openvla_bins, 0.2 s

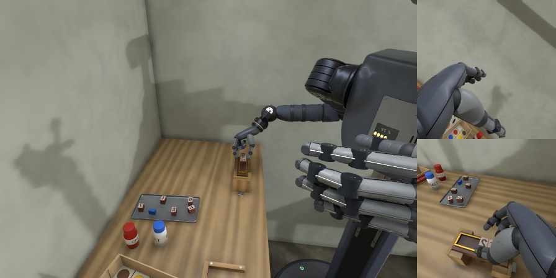R 143 72 1063, -9 99 -10, -99 -8 13, 21, tips 16 21 124, 16 70 126, 7 44 65, -10 42 57, -22 42 52. L 146 10 269, -59 -28 76, 80 -12 59, 96, tips 15 12 123, 21 -106 124, 4 -106 125, -13 -107 122, -28 -104 102. Base. Camera 737, -1 -86 -51

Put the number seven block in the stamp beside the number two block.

105 130 117 129 143 135 74 128 128 128 128 128 128 128 128 131 128 126 132 127 128 130 128 128 128 128 128 128 255 128 128 128 128 128 128 128 128 128 128 128 128 128 128 128 128 128 128
